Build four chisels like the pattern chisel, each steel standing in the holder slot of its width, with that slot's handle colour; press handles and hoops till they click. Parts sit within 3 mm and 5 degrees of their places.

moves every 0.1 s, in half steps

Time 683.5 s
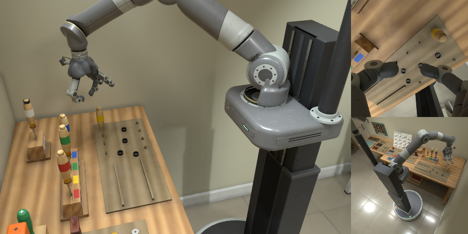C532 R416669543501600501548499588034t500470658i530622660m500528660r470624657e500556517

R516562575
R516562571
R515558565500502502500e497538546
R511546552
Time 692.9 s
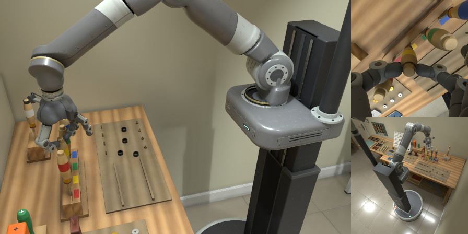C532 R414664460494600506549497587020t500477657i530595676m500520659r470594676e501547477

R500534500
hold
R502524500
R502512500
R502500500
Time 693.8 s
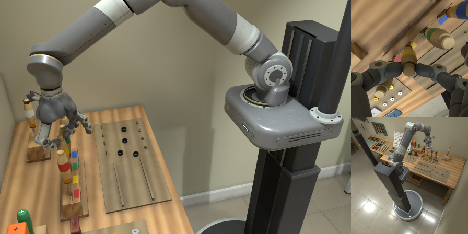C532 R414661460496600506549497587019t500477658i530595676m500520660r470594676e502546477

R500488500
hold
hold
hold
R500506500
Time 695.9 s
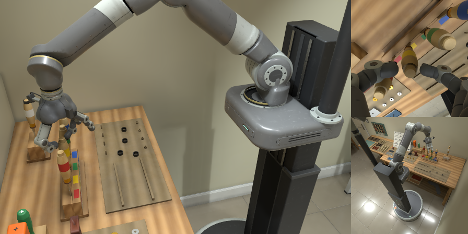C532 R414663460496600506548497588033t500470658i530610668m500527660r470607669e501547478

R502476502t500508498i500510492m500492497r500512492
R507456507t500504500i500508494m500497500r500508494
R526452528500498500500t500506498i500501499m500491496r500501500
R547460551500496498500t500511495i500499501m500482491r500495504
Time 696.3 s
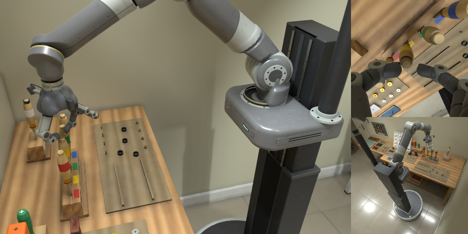C532 R415656462495600506548497588023t500475657i530621660m500522659r470624657e506542479

R559488569498494498500t500500499i500503497m500497500r500500499
R564520574498492498500t500496502i500504496m500509504r500503497
R565540572498490498500
R563548570498490498500i500505496
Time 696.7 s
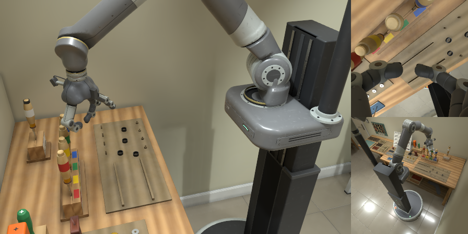C532 R430658479496600505542497591020t500476657i530621660m500521659r470624657e514534487

R561554569499492496500e512492542
R559558567499490496500
R555562564498490498500i500501499
R556564561498490498500
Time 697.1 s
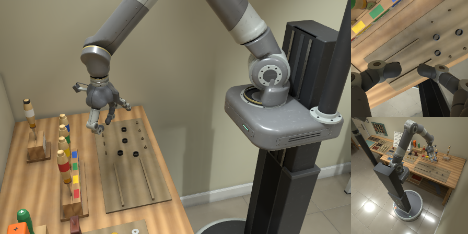C532 R443671493498600503535498594025t500475657i530625657m500523660r470625657e516533496

R556566560498490498500
R552568560498492498500
R550574558498492498500
R549576553498492498500
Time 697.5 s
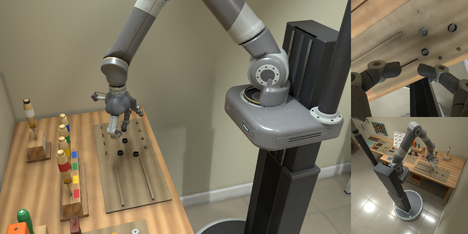C532 R455686507499600501528499596025t500475658i530625657m500523660r470625657e513536504

R546578549500494498500
R538578544500496500500e472540540
R526568530
R516552516
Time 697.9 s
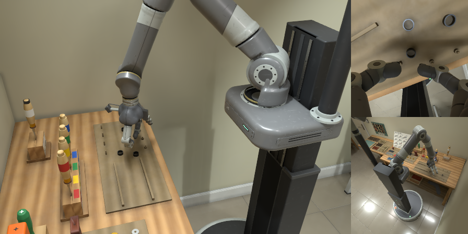C532 R463703516500600500524500597025t500475658i530625657m500523660r470625657e507545513

R507526505
hold
R500500500
hold
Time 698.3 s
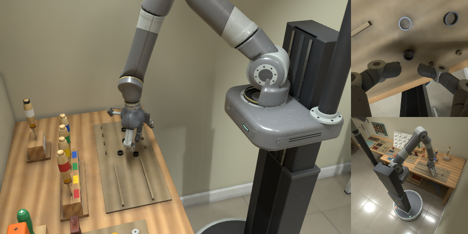C532 R464706517500600501524500597025t500475658i530625657m500523660r470625657e505547513

R500502500
R500512500
R502526500
R502536500
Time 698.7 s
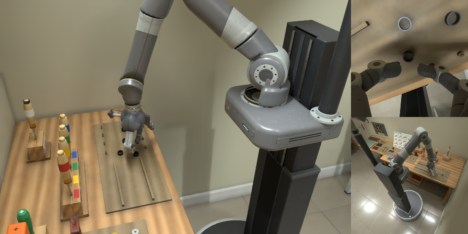C532 R464709517500600501525499597025t500475658i530625657m500523660r470625657e503549513

R500538500
R500530500
R500524500
R502516500
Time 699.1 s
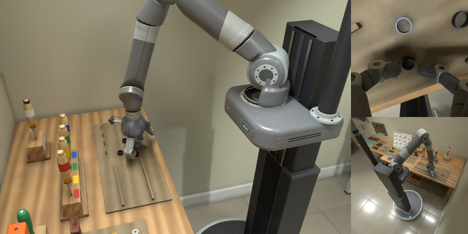C532 R464716517500600501524499597025t500475658i530625657m500523660r470625657e499555513

R502508500
R500502500
hold
hold
Rt500505500m500496500
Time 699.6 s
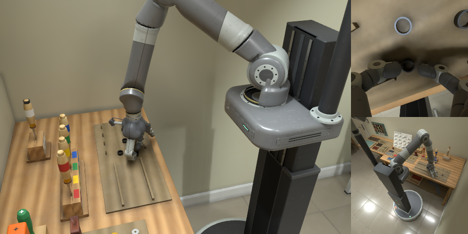C532 R464718517500600501525499597025t500475658i530625657m500523660r470625657e499556513

R500500500
Rm500496500
Rt500503500m500496500
Rt500503500m500496500
Rt500499500i500499501m500499500r500499501
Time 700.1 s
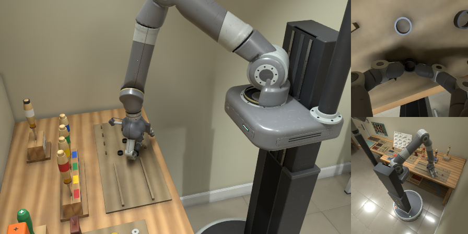C532 R464717517500600501525499597016t500479658i530625657m500519660r470625657e499555513

Rt500501499i500495504m500496498r500494505
Rt500501498i500493506r500493506
R500498500t500503498i500493506m500495498r500492506
R500494500i500492506r500492506
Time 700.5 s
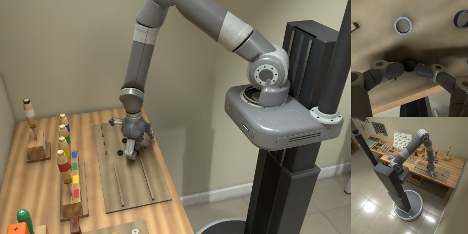C532 R464717517500600501525499597016t500479658i530618663m500518660r470617663e499555513

R497482495t500503499i500492506r500492506
R492466485i500492506r500492505
R486448472i500492505r500492505
R479432461r500492505
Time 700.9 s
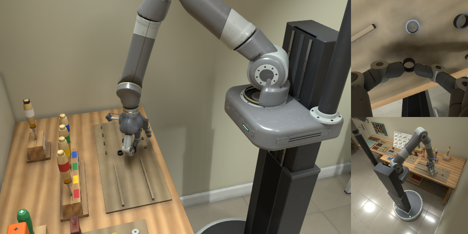C532 R462708512499600501525499597016t500479658i530607670m500518660r470607670e502550510

R473422452r500493504e532452472
R469420445500502498500i500496502r500494503
R467422445i500495503
R466422441498502500500
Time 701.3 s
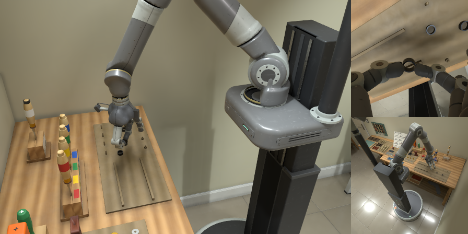C532 R455691500500600501526499597016t500479658i530602673m500518660r470600673e509540502

R466424441498504500500
R466424441
R465428436500502500500
R463430434500502500500
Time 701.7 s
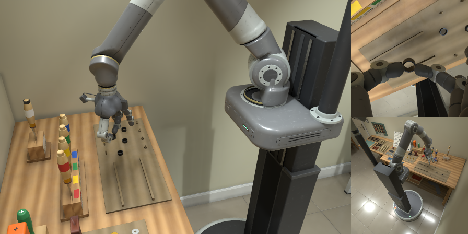C532 R448674486499600501528499596016t500479658i530601674m500518660r470600673e515533494

R463432434498504498500e513490478
R461434434e509494481
R459436432500502500500e503496476
R460440428500502500500
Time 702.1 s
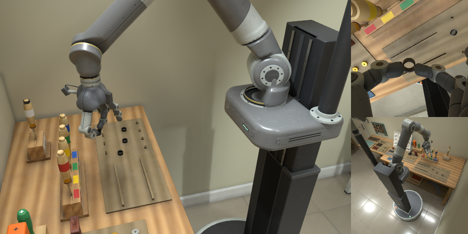C532 R439659471500600501530499595016t500479658i530601674m500518660r470600673e517532489

R458446423498504500500
R455454421
R453466419
R453482417500502500500
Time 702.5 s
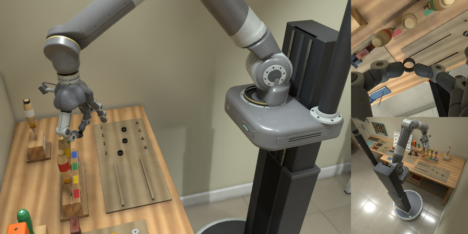C532 R429650453500600500532500595016t500479658i530601674m500518660r470600673e513535481

R458500427
R469514445
R482516469
R493508489
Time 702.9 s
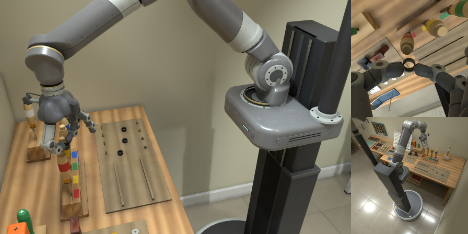C532 R423652443501600500533499594016t500479658i530601674m500518660r470600673e507541475

hold
hold
hold
R481508503500500502500
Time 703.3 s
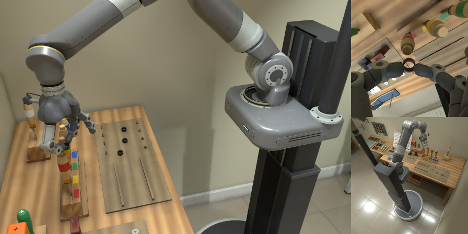C532 R423652443500600500533500595016t500479658i530601674m500518660r470600673e507541475

R467516505
R473516504
R490512501
R502506500
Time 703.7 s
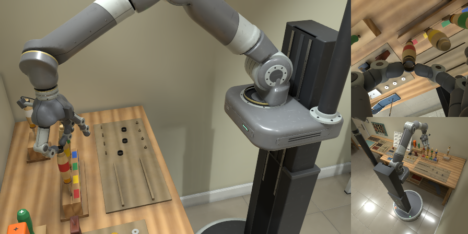C532 R418656444500600500533500594016t500479658i530601674m500518660r470600673e503545474

R502506500
R500508500
R500508500
R500504500
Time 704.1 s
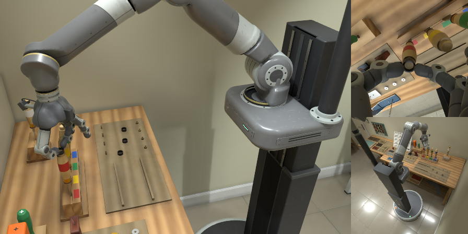C532 R418657444499600500533500595016t500479658i530601674m500518660r470600673e503546474

hold
hold
R504504501t500509496i500503498m500487494r500504498
R508508501t500516491i500504497m500476485
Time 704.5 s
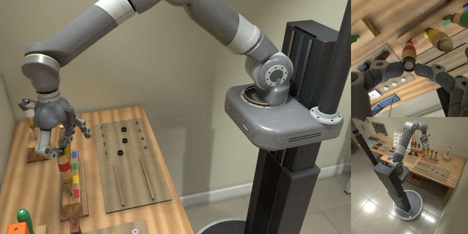C532 R419658444499600500533500595015t500479658i530601673m500518660r470601673e503546474

Rt500521486i500501499m500468477r500501500
R502502500t500522486i500497501r500497502
R500506500t500523484i500495503m500466476r500495503
R500514500t500524484i500495503r500495502
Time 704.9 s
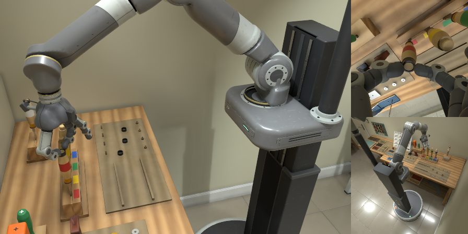C532 R419658444499600500533500594015t500479658i530600674m500518660r470600674e503546474

R500522500i500496502m500465475r500496502
R500530500
R500534500i500497501m500464474r500498501
R502536502
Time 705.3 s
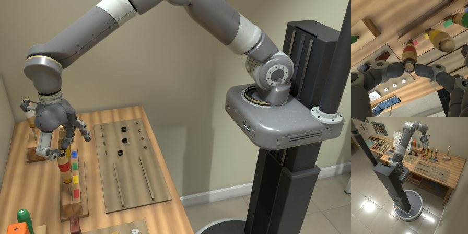C532 R419659444498600499533501594016t500479658i530596676m500519659r470596676e503546474

R504538503
R504536503
R504528503
R504520503e493508507
R502510500
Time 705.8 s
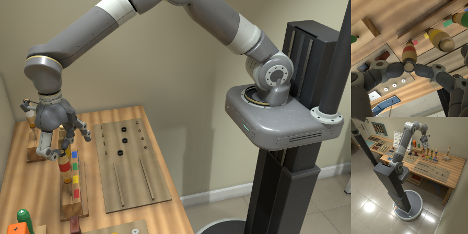C532 R419659444498600500533501594015t500479658i530595676m500518659r470596676e503546475

R502500500
R502494500
R502492500
R500490500
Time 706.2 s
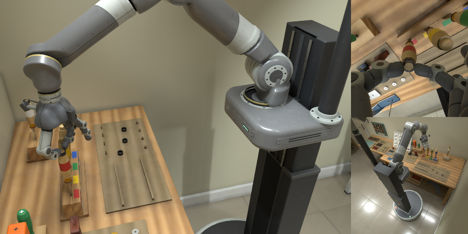C532 R419658444499600500533500594015t500479659i530595676m500518660r470596676e503546475

R500490500
hold
hold
hold
R500500500500500498500t500522486i500498501m500467477r500497501
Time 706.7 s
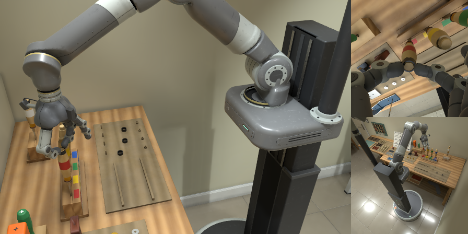C532 R419657444499600500533500594015t500479659i530595676m500518660r470596676e504545475

R498502500501500496500t500519488i500496502m500472481r500495502
R498504500501500494500t500516490i500495502m500476485r500494502
R500506500t500512493i500495502m500481489
R500506500502500498500t500509495i500498501m500486493r500499501
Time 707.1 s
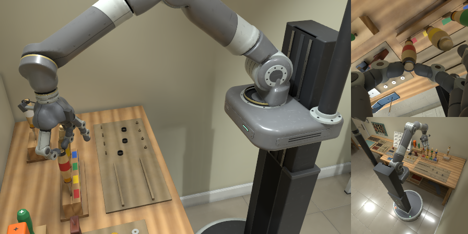C532 R419658444503600500533499594015t500479659i530590678m500518661r470590678e502547475

R502504500t500508495i500501500m500488493r500502500
Rt500507496i500503499m500489494r500503499
R500500500i500503499m500490495
Rt500506497m500491495r500502499
Ri500502499r500502499
Rt500504498m500494497
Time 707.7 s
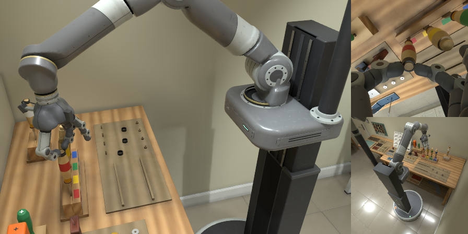C532 R419658444503600501533498594015t500479659i530594677m500518661r470594677e502548474

Rt500501499i500499500m500498499r500499500
R500500502498498500500t500499500m500501500
Rt500498500m500502500
R500500500t500496500m500504500
Rt500495500i500506498m500506500r500506498
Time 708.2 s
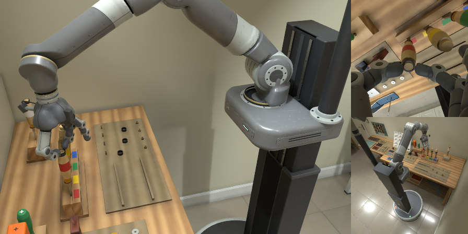C532 R419658444503600500532499595018t500477659i530592677m500519661r470592677e501548475

Rt500497500i500516492m500504500r500519490
Rt500499499i500520489
R502496502i500520487m500500499r500516490
R503480507i500516489r500514491
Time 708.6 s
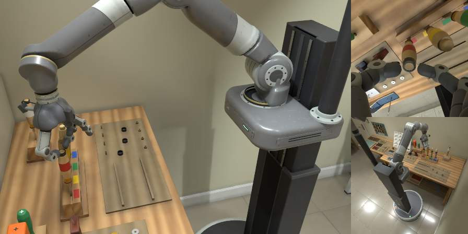C532 R419658444503600500532499595025t500475658i530612667m500523661r470611667e502547475

R508464515i500511491r500511492
R520474547500502500500i500507494r500508493
R529498579500504500500r500504496
R533520594500506500500i500503497r500503497
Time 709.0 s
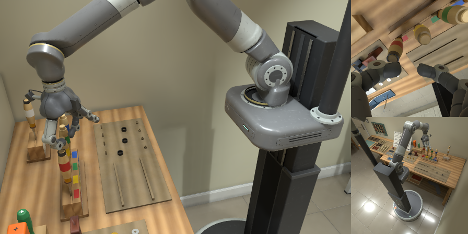C532 R423654454502600500533499594024t500475658i530621660m500523660r470619662e506541479

R535534592500508500500i500505496
R536544588502510500500
R534548586502510500500r500507494e509492540
R534552586500510500500
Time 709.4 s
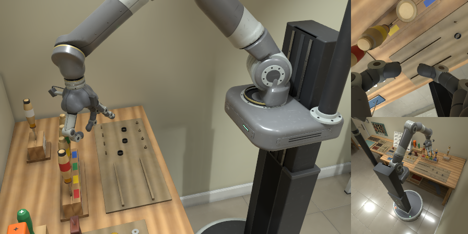C532 R431663473502600501540499592024t500475658i530623659m500523660r470618663e510538488

R534554588500512500500r500507493
R533558583500512502500r500503497
R531560579502510502500r500502498
R531562579502510500500r500503498
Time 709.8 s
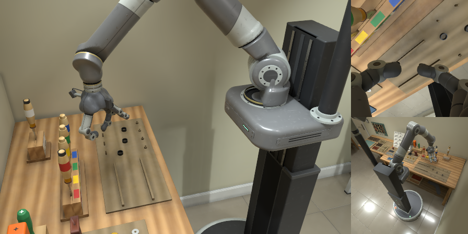C532 R438676492501600500547499588024t500475658i530624658m500523660r470622660e509539496

R531564579500510500500r500504496
R530568575500510502500r500502498
R528570573502510502500
R527574564502508500500e476536541
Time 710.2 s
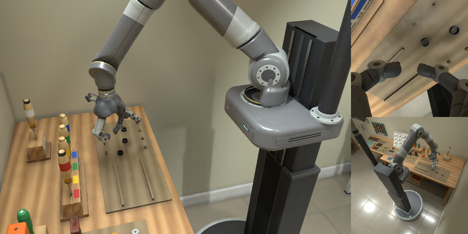C532 R445691509501600500554499584024t500475658i530624658m500523660r470625657e505544504

R522574556500504500500
R515566538500502502500
R507550521
R503526507
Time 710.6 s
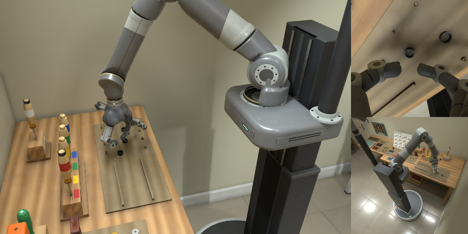C532 R448705518500600500556500583024t500475658i530624658m500523660r470625657e500552511

hold
hold
hold
R500500500
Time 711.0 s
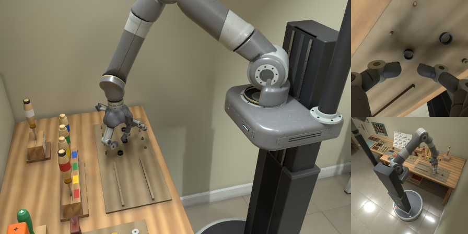C532 R448706518500600500556500583024t500475658i530624658m500523660r470625657e500553511

R500508500
R500520500500502500500
R500532500500504500500
R500538500
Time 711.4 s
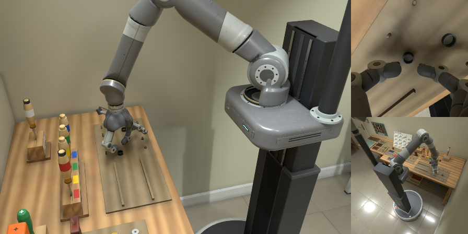C532 R448711518500600500557500582024t500475658i530624658m500523660r470625657e498556511

R500534498
R500528498
R500520500
R500512500
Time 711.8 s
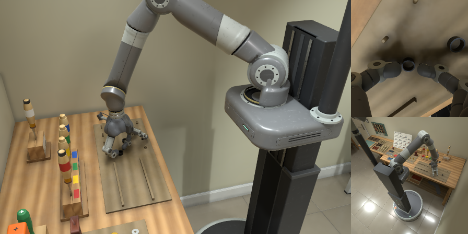C532 R448717518500600500557500582024t500475658i530624658m500523660r470625657e495561511

hold
hold
R502500500
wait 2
Rt500505500i500501499m500495500
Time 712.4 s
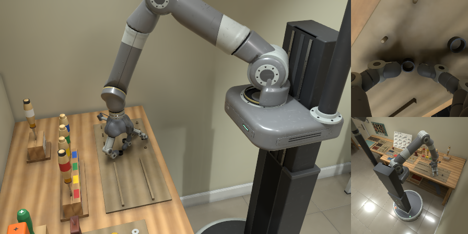C532 R448717518500600500557500582024t500475658i530624658m500523660r470625657e494561511

hold
Rm500495500
Rt500503500m500495500
Rt500498500m500499500
Rt500500499i500501499m500497498r500498502
